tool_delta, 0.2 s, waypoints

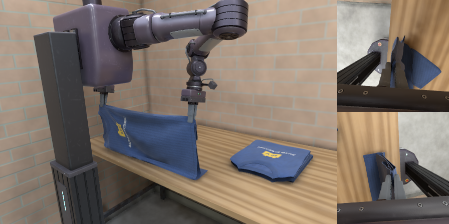R 81 257 902, -14 98 -16, -64 -21 -74, 5. L -390 257 1304, -14 98 -15, 64 21 74, 8. Base. Camera 522, -1 24 97, 100 5 0

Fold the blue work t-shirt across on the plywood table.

R500500499500500500498 L501499499500500500501 B500500500
